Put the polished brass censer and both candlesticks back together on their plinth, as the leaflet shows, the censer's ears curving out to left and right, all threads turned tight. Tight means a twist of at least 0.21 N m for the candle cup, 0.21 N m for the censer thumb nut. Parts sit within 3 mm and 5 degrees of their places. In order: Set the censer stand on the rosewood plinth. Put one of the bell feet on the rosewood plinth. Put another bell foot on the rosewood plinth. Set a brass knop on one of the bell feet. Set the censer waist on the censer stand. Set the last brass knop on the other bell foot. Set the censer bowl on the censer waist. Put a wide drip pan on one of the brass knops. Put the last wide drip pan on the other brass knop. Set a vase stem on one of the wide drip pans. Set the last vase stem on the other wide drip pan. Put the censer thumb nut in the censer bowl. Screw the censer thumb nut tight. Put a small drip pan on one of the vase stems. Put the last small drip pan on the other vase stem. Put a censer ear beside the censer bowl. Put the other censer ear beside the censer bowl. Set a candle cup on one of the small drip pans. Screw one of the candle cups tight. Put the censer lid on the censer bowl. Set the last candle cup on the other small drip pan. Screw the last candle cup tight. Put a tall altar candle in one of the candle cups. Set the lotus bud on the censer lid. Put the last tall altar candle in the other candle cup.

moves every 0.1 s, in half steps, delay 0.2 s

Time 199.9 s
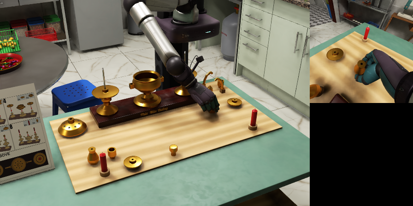C530 R555695574533591526562500422022t515520625i515570626m507543574r490540566l479539559e476602642

Rt500511498i501487497m500500497r500500498l500500498
Rt501517496i502480495r500500497l501500497
Rt502519496i503481495m500500497
R499482504t502520495i503481494m500500497r500500497l501501497
R497458506m500500497r500500497
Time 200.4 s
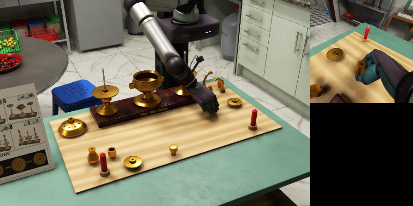C530 R555695574533591526562500422020t515521624i515568625m507544572r490540564l479539557e476602642

R492424513m500500497l500500498
R482396523498502500500m500500497r500500497l500500498
R474382534500504500500
R469378539500504500500m500500497r500501497l500501498
